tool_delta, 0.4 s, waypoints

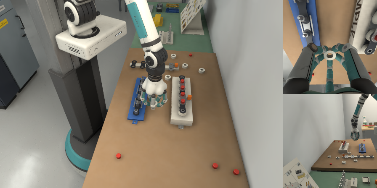R 54 674 649, 0 100 0, 47 0 -88, 30, tips 0 -22 146, 22 -7 146, 13 18 147, -14 19 146, -21 -7 146. Base. Camera 1620, 0 69 72, 100 0 0

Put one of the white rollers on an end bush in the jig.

R436459521500499500485t500514493i482504491m489484489r510483490l518507490
